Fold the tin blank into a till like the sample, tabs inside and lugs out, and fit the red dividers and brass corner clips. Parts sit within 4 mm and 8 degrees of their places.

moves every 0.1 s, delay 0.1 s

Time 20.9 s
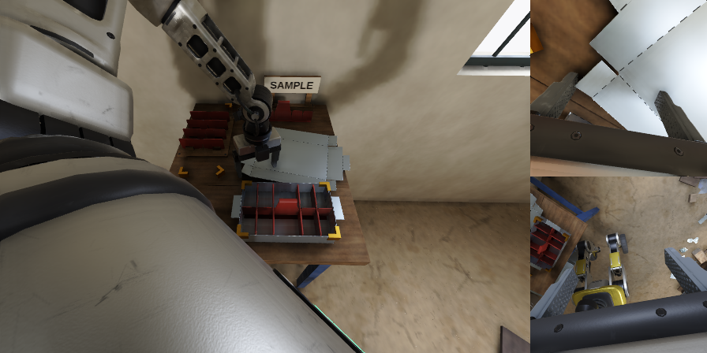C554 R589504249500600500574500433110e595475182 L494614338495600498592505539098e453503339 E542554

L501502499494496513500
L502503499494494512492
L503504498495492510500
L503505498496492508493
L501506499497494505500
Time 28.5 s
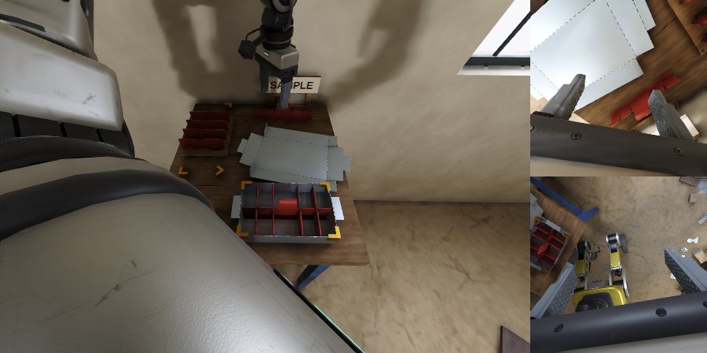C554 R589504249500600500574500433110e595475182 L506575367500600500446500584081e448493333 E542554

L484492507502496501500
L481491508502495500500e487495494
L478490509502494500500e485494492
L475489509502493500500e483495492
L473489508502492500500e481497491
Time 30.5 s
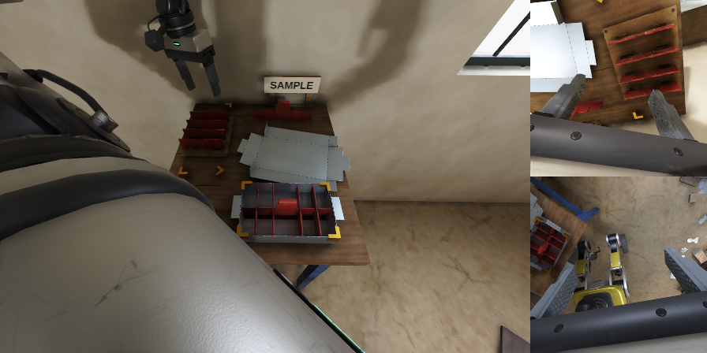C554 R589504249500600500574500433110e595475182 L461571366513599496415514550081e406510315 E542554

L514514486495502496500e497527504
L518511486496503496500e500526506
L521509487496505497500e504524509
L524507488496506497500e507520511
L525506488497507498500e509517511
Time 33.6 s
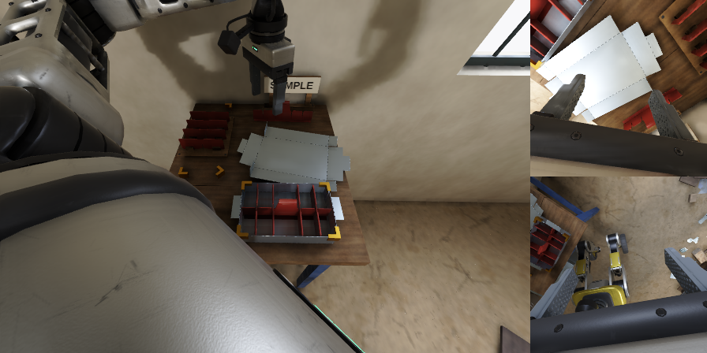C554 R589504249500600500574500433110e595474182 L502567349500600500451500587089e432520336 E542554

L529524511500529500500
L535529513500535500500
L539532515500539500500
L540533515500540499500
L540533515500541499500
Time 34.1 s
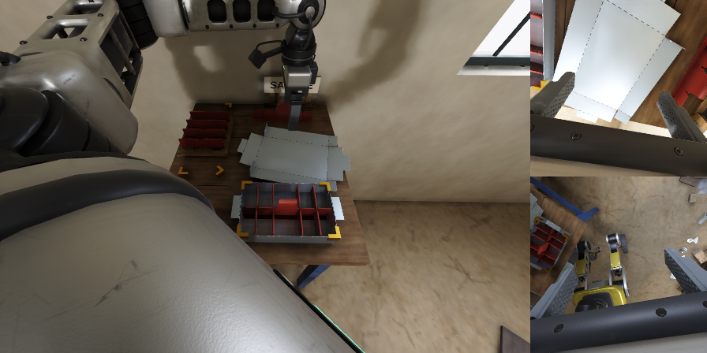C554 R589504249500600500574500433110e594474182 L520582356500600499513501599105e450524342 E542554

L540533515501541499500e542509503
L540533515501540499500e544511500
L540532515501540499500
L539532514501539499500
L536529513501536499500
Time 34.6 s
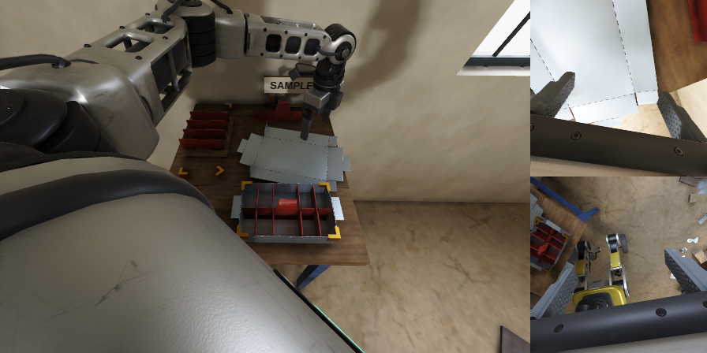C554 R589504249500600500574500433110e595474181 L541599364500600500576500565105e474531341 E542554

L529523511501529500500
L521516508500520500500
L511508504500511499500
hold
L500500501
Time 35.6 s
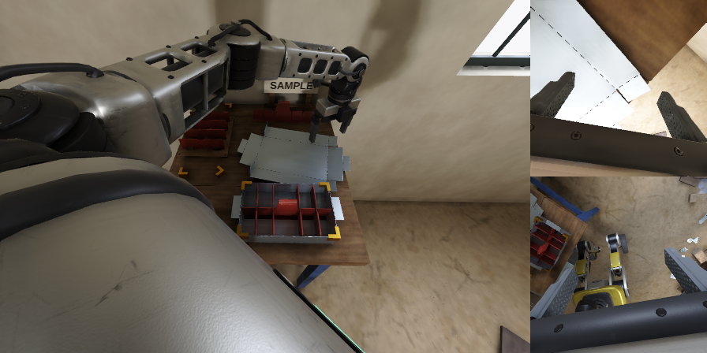C554 R589504249500600500574500433110e595474182 L550609367500600500593500538105e486537337 E542554

L500518501
L500514501501500499500
L500511500502500498500
L499507500501500498500
L498508499500500498492
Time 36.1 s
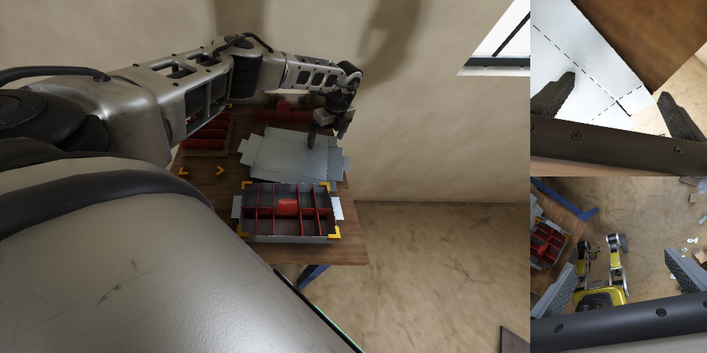C554 R589504249500600500574500433110e595474182 L550615368502600501592498538105e487541337 E542554

L498507499
L499506500501500496500
L499506500502500495500
L499505500503499494500
L498504500503498492500
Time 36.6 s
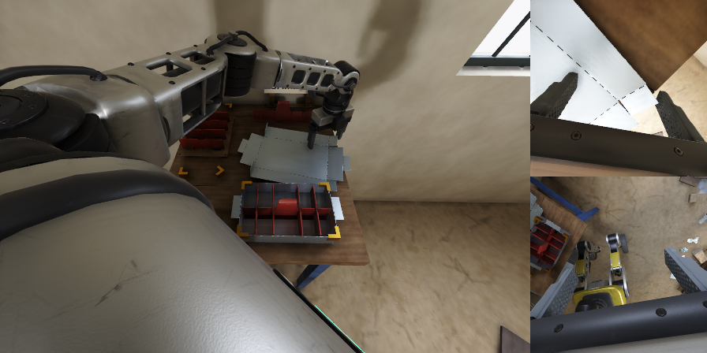C554 R589504249500600500574500433110e595474182 L550615367505600502592495538098e484540338 E542554

L497503500504497490495
L496503500504496489500
L494503500504494490491
L493504501504492491500
L493506501503491493493
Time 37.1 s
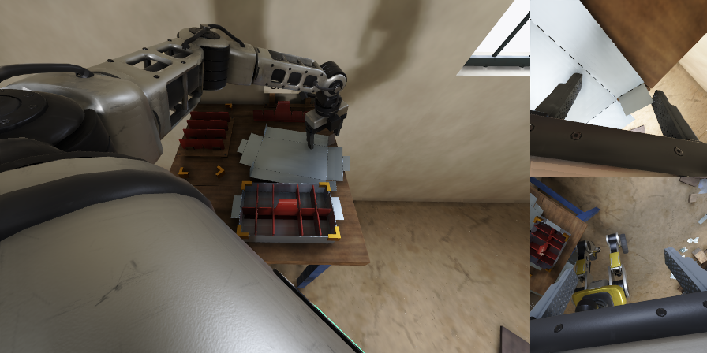C554 R589504249500600500574500433110e595474182 L549613368520598510587478543088e473539341 E542554

L494507500501493496500
hold
hold
hold
L496507499501496499500
L495507499501493498496
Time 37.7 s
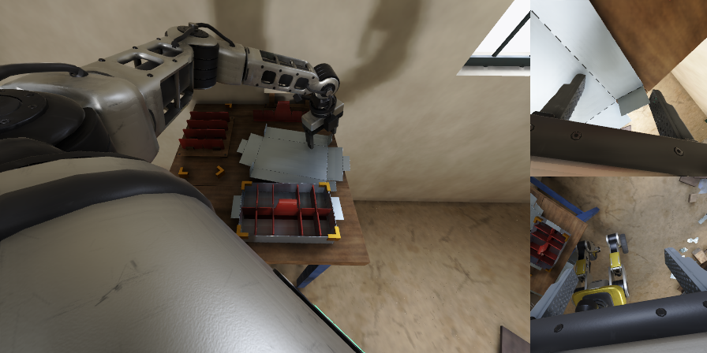C554 R589504249500600500574500433110e595474182 L548612368524596514583473549081e468539342 E542554

L495508499
L496508499500498499500
hold
hold
hold
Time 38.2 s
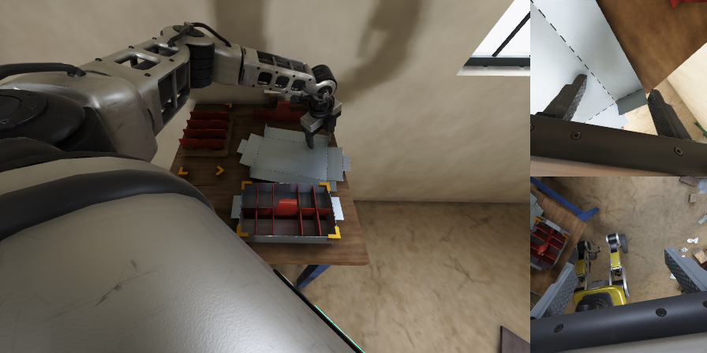C554 R589504249500600500574500433110e595474182 L547612368525595516579470553077e466539342 E542554

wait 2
L499496500
L500485501500499500500
L497479502498494500500
L489483500494487502529
L477493500490477504500
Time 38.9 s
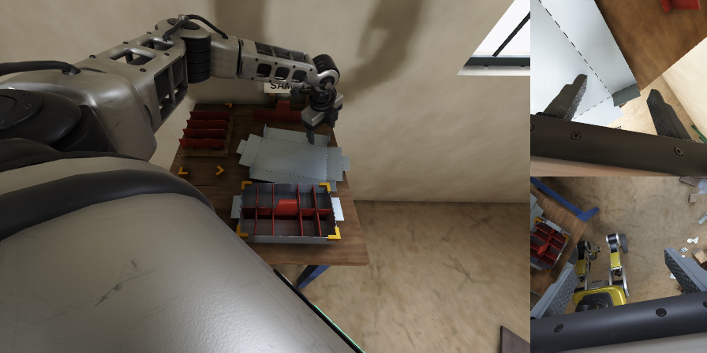C554 R589504249500600500574500433110e595474182 L545606368523596515576472559077e465536342 E542554

L468500500488469507500
L465503499488466509500
L467503499489467509500e495495501
L473503499492473508500
L480502500495480506500
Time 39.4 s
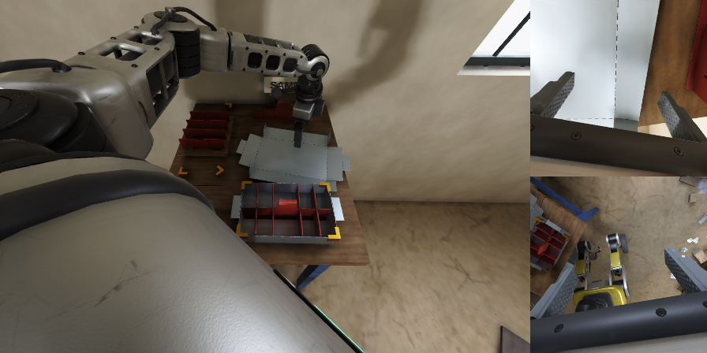C554 R589504249500600500574500433110e594474182 L528606368503600502531497595106e461533342 E542554

L489501500497490503500
L497500500499497501500
hold
hold
L500509499500500500500
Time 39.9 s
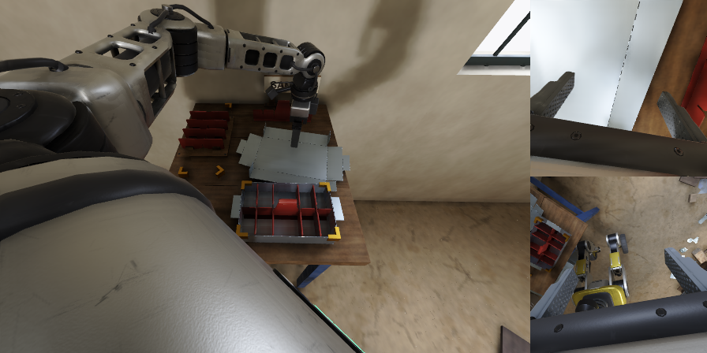C554 R589503249500600500574500433110e594474182 L525606368500600500522500598106e460533342 E542554

L499518499
L499521499
L500518499
L500516500502499500500
L500515501504499499500
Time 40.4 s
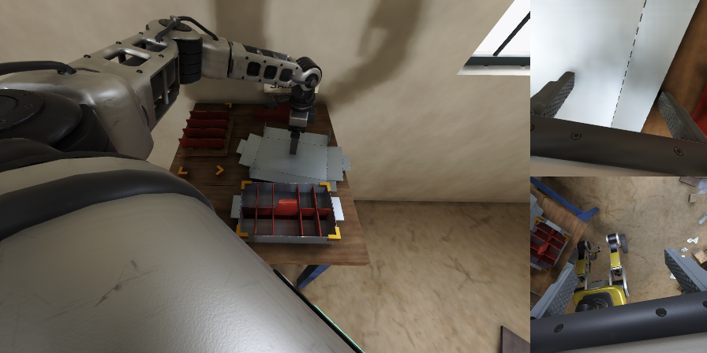C554 R589503249500600500574500433110e594474182 L525615368500600501521499598106e461537342 E542554

L500511500504500499500
L500512499503500499488
L500511499504500499500
L500509500506500499500
L499509500508500499500
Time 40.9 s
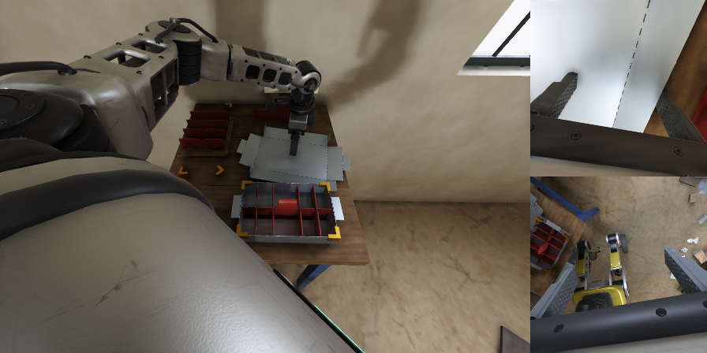C554 R589504249500600500574500433110e595474182 L525615367501600503521497598099e461537342 E542554

L499508500510500498494
L499507499512500497500
L499506498514500497500
L499506497516500497500
L498507496517500497488
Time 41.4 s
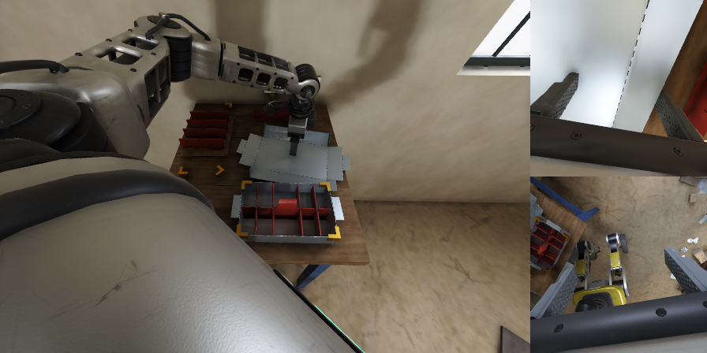C554 R589504249500600500574500433110e595474182 L525612367505598519521480596095e456535342 E542554

L498507495518500496500
L497509493517500497487
L497510491517500497500
L497511490515500497485
L497513491509500498500
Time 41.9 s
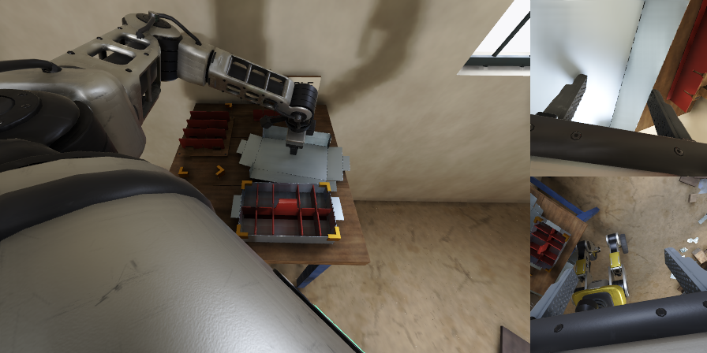C554 R589504249500600500574500433110e595474182 L525610364510589545518454587068e453535342 E542554

hold
hold
L498513496
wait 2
L498513495502500500500
L497513494504500500497
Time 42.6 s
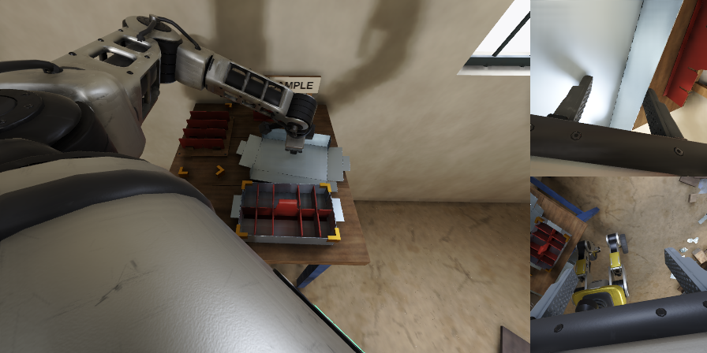C554 R589503249500600500574500433110e595474182 L525610364511586550517448584064e452536342 E542554

hold
L498514495500500500500
hold
hold
hold
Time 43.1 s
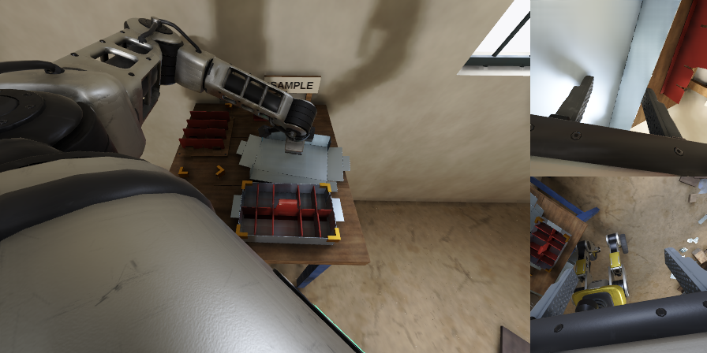C554 R589503249500600500574500433110e595474182 L525610363512583555517444581061e452537342 E542554

hold
L499499499499500500500
L500486501499499500500
L501479501498496498500
L500482496493493496509e496490500
L497493492486485495500e497494500
L496502488480478493500e499497500
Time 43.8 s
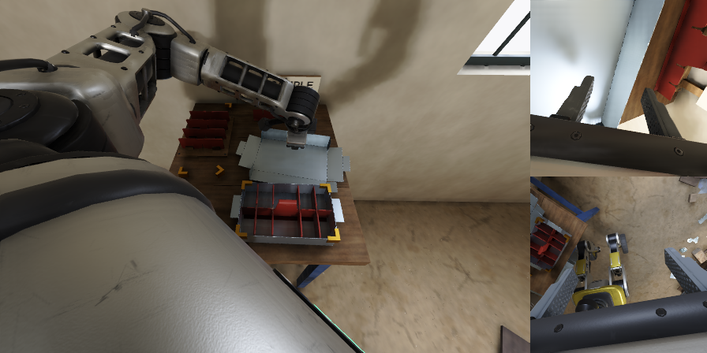C554 R589504249500600500574500433110e594474182 L524603362511586551511448585061e450534342 E542554

L496507484477474494500
L497505484477472496500
L497505484478473498500
L497505485480475499500
L497503489484480501500
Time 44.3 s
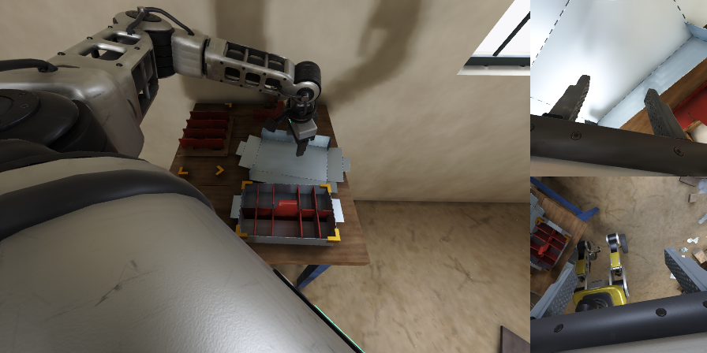C554 R589504249500600500574500433110e594474182 L522606354503599514461488591070e451535341 E542554

L498502492489486501500
L499501496494493501500
hold
hold
hold
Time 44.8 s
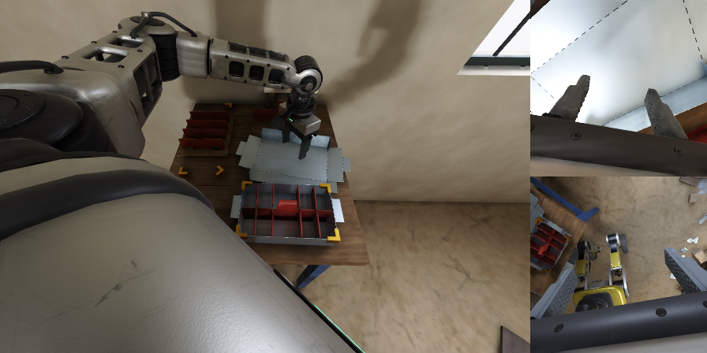C554 R589504249500600500574500433110e594474182 L522606351500600500446500584070e452535342 E542554

L500510499500500500500
L499518498500499500500
L498521498
L499518499
L500514499
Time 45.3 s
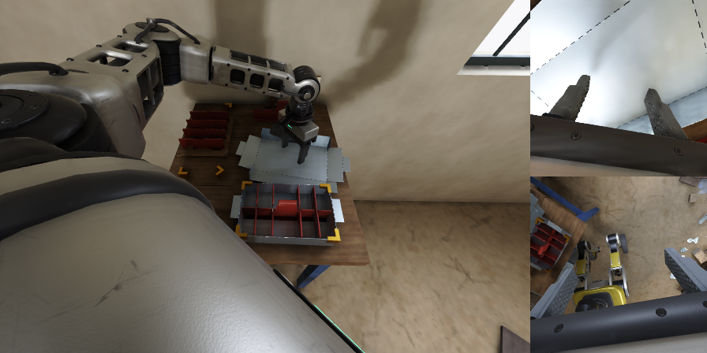C554 R589504249500600500574500433110e594474182 L521612350500600500445500584070e452538341 E542554

L501509500
L506505504
L511505508
L513505510
L511505509500501500500
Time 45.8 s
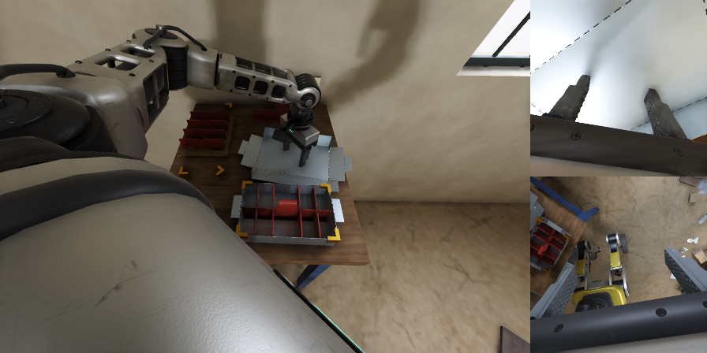C554 R589504249500600500574500433110e595474182 L524615352500600500445500584070e455540342 E542554

L506505505
L502505502
hold
hold
L500495500
L501485499
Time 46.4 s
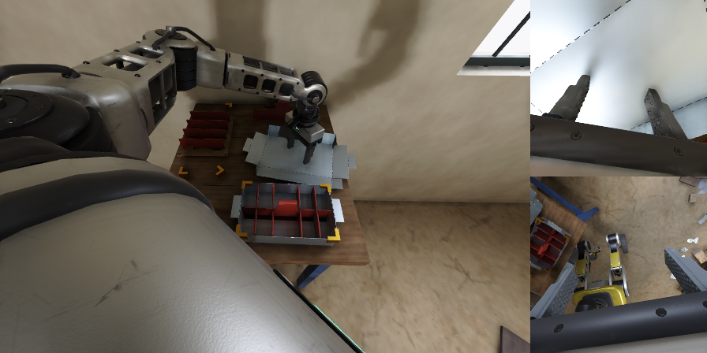C554 R589504249500600500574500433110e595474182 L527615354500600500446500584070e458540342 E542554

L505479494
L510482486500499500536
L520489472500495500500e516494501
L528494462500492500500
L531497457500490500500
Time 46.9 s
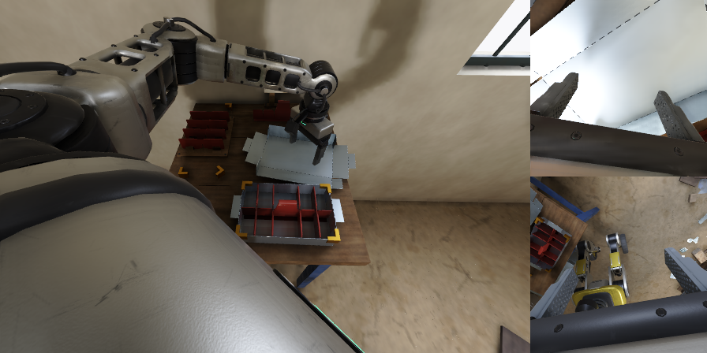C554 R589504249500600500574500433110e595474182 L533607345500600500442500581106e464537342 E542554

L529498459500490500500
L523499467500494500500
L517499477
L509499488
hold
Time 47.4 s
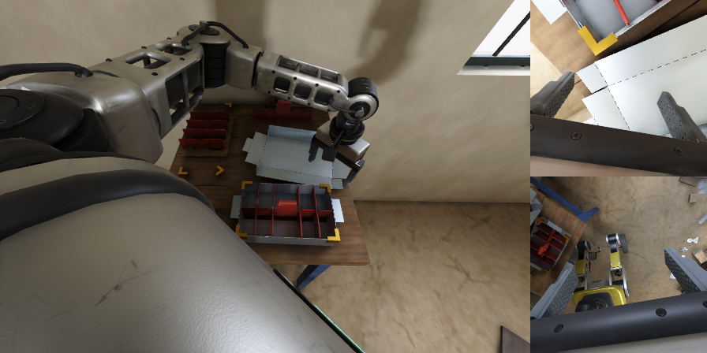C554 R589504249500600500574500433110e594474182 L544606329500600500433500574106e474538340 E542554

hold
L500500500
L500502500
L500509500
L500517500
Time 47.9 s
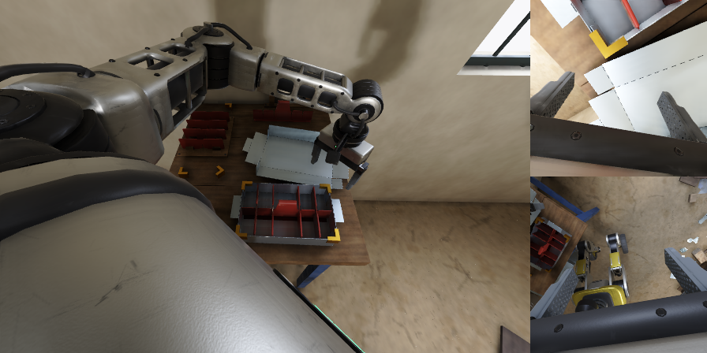C554 R589504249500600500574500433110e595474182 L545608328500600500433500574106e475539340 E542554

L501520500
L501518500
L500514500499500499500
L500511500498499498500
L499506501498499498500
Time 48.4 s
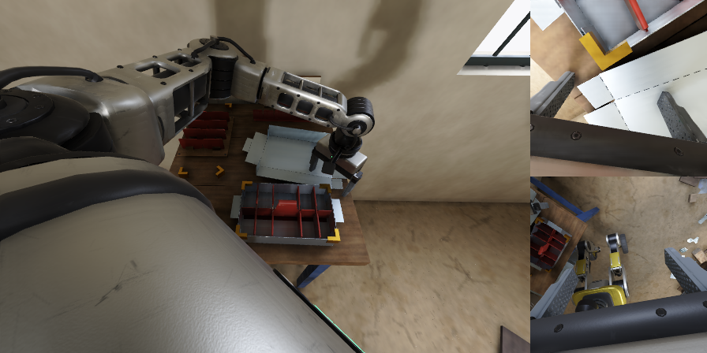C554 R589504249500600500574500433110e595474182 L546615328501600499433501574106e476543340 E542554

L498507501498500499491
L498506501497501498500
L499506500496501497500
L499505500496501496500
L499505500495501496500
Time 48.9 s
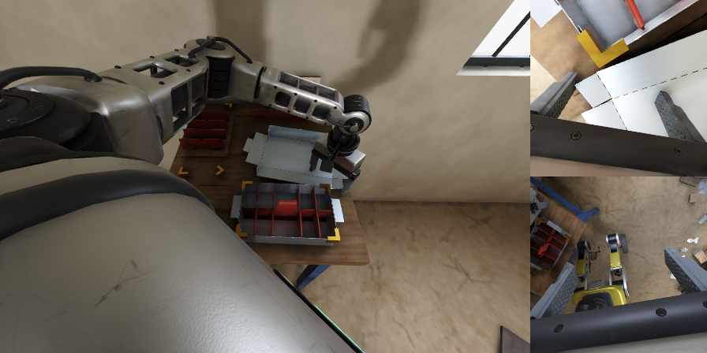C554 R589504249500600500574500433110e595474182 L545615328503600498433503574099e475543340 E542554

L498504500493502494500
L497502501491503492495
L496502501490504492500
L495503501491506493491
L494504501492508494500
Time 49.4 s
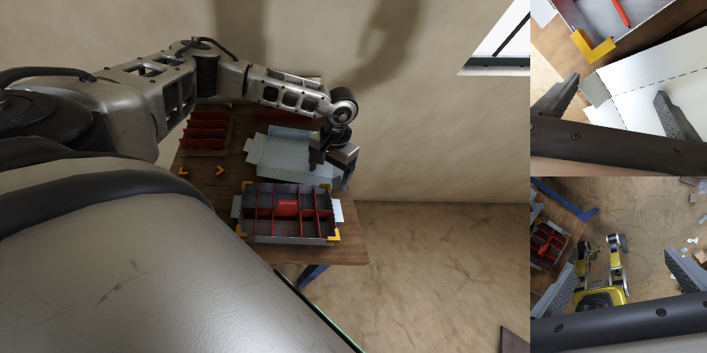C554 R589504249500600500574500433110e595474182 L544613329512598487437518575091e468543341 E542554

L493505502493509495492
hold
L497506501498503499500
hold
hold
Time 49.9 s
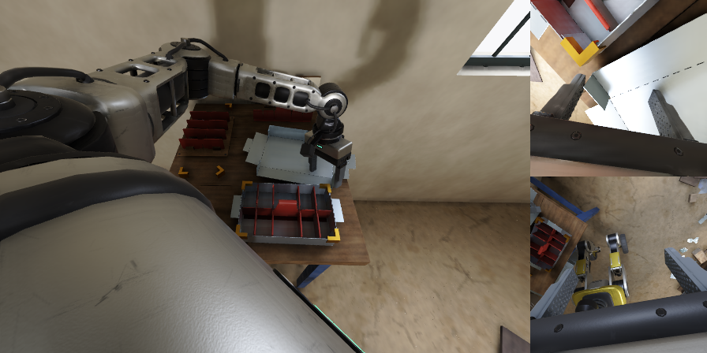C554 R589504249500600500574500433110e595474182 L543612329515597479445526580081e464544341 E542554

L500495500
L501484499500500500500
L501472499
L497469500501503499524
L483476506505515500500
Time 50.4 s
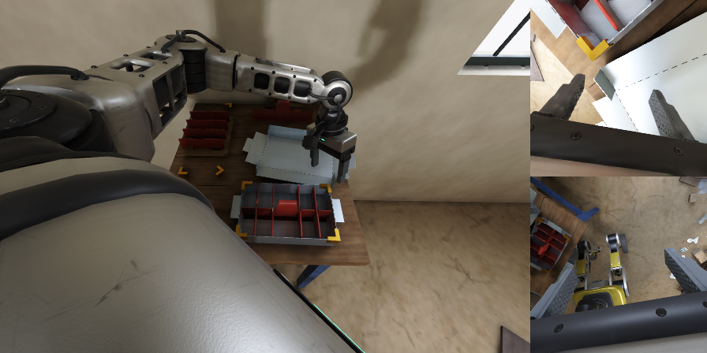C554 R589504249500600500574500433110e594474182 L542604329515597480445525580083e463541341 E542554

L468487512510527501500e478485502
L459497516512533501500e472488500
L457503516512535502500e469492498
Re502503501 L457506516511535504500e472494497
L462507514509532504500e474496496
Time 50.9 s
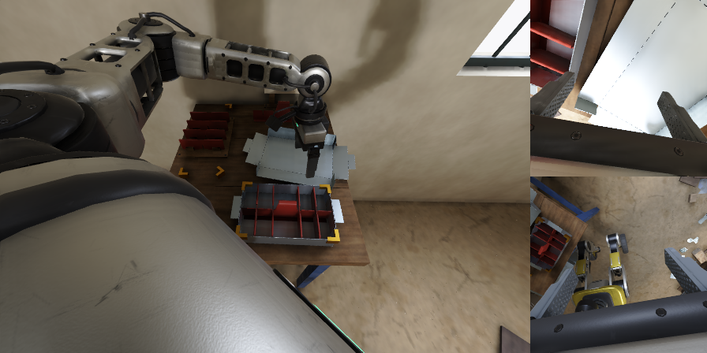C554 R589504249500600500574500433110e595474181 L524601335506600493493508599106e451536341 E542554

L473513510506523503500e484499497
L485518506503513502500e493503498
L494514503502505502500
hold
L500501499500500500500
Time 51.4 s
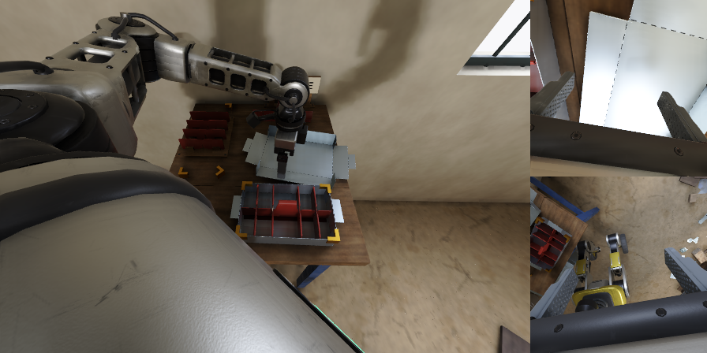C554 R589504249500600500574500433110e595475182 L514607339500600500523500597106e444535340 E542554

hold
hold
L500509500
L501517500500499500500
L501520500
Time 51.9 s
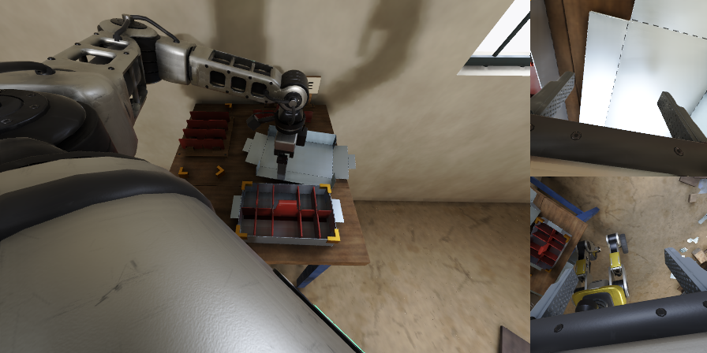C554 R589504249500600500574500433110e595475182 L514609339500600500522500597106e444536340 E542554

L501518500
L500516499498500500500
L499515499496500501500
L499511500496500501500
L499511501496500501490
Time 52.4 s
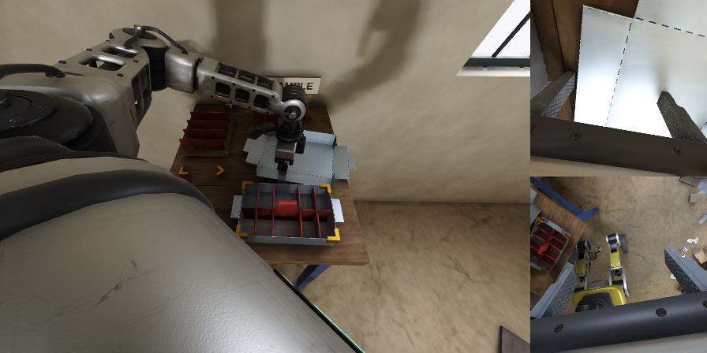C554 R589504249500600500574500433110e595475182 L515615340500600499521501598105e446539341 E542554

L499510501495500501500
L499509499493500502500
L499508499491500503500
L499507499489501503493
L499506500486501503500
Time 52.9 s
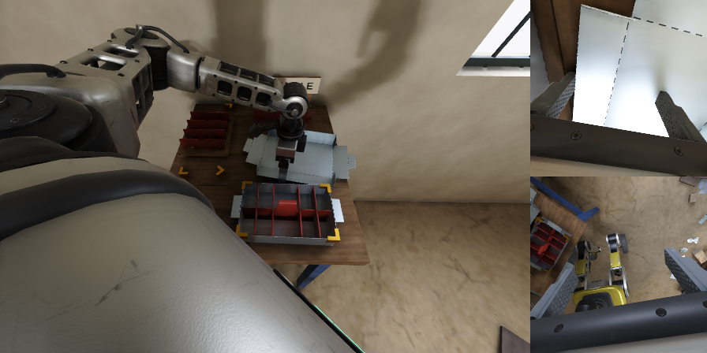C554 R589504249500600500574500433110e595475182 L515615340499600496521505598100e447539341 E542554

L499506501484501503500
L499506502482501504500
L499506503482501504487
L499507505481501504500
L500508507481500504486
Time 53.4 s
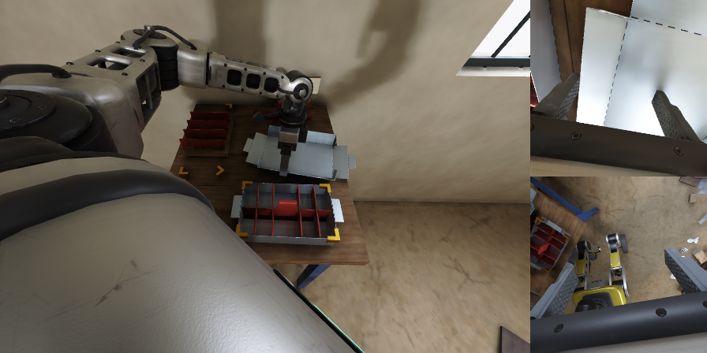C554 R589504249500600500574500433110e595475182 L516612342494596473521527594089e450540341 E542554

L500509507483500504500
L500511507486500504486
L499512505491500502500
hold
hold
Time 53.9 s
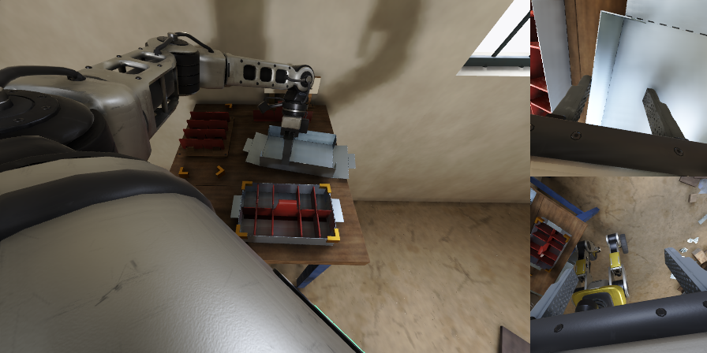C554 R589504249500600500574500433110e595475182 L516610345490588453519548586066e459542342 E542554

hold
L499499499
L500485498500500500500
L501472498500500499500
L503467498500503498539
L510476497502512493500
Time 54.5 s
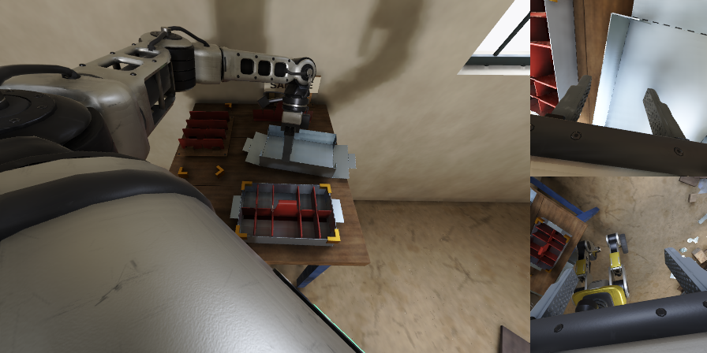C554 R589504249500600500574500433110e595475182 L516603343491588453520547586067e456538342 E542554

L519486496505523487500
L524495494507530485500e511494501
L526501494508532485500
L527505494509533486500
L527505494509533487500
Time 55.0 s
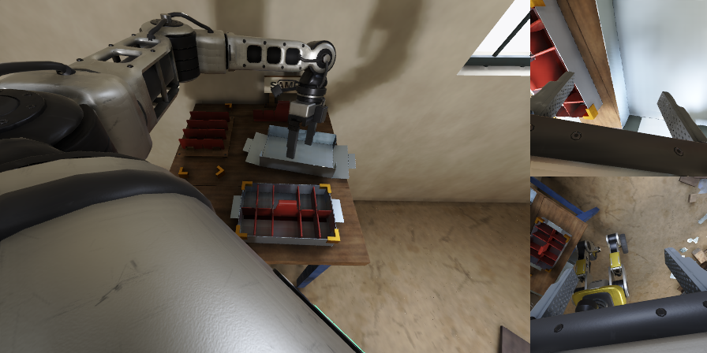C554 R589504249500600500574500433110e595475182 L526598341493593465561532573106e461536342 E542554

L526504494509534488500
L526504494510534490500
L526504494510535491500
L526504494510535493500
L525504494510533494500
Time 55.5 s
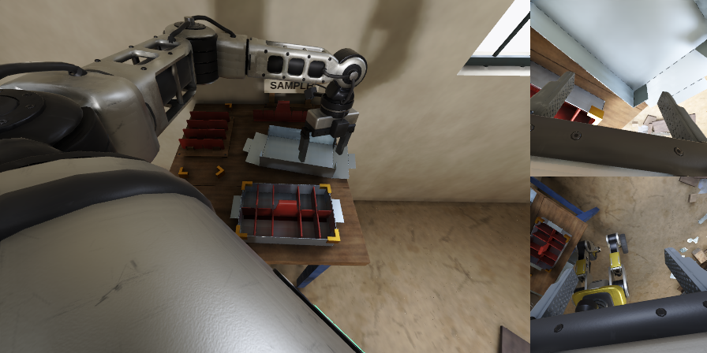C554 R589504249500600500574500433110e595475182 L540600338497599485597507524106e470537341 E542554

L523505494509530496500
L516512496506521498500
L509518498504511499500
L503514500502504499500
hold
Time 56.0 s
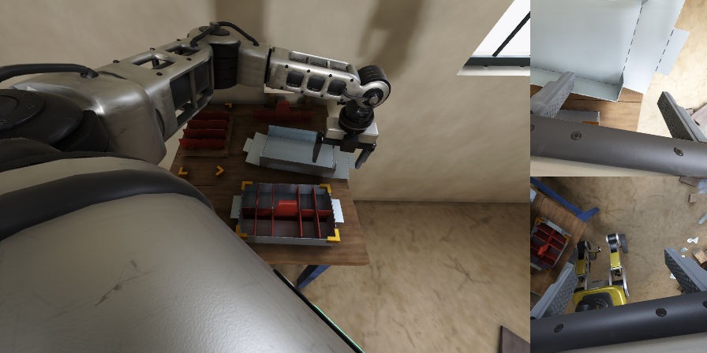C554 R589504249500600500574500433110e595475182 L550606335500600500598500479106e479539339 E542554

hold
hold
L499509500
L499518501
L500521501
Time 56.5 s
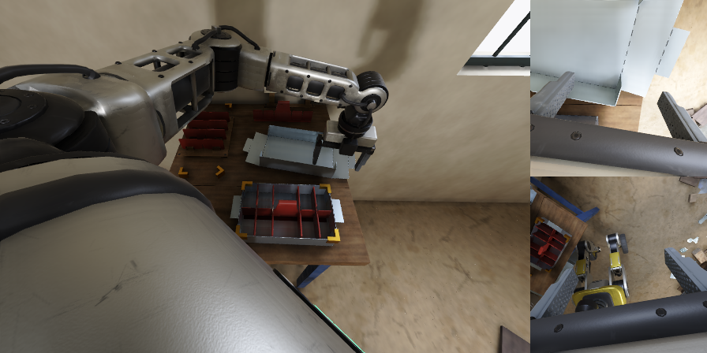C554 R589504249500600500574500433110e595475182 L550609336500600500598500479106e479541339 E542554

L500518501
L500516500499500498500
L501514500499500496500
L500511500499500496500
L499512500499500497489
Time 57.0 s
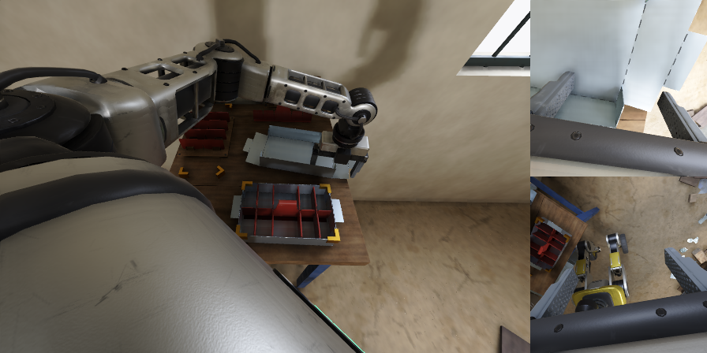C554 R589504249500600500574500433110e595475182 L550615336502600500598498479106e479544339 E542554

L498511500499500497500
L500510500498500495500
L500509500498500492500
L499508500497500489494
L498506500497500486500
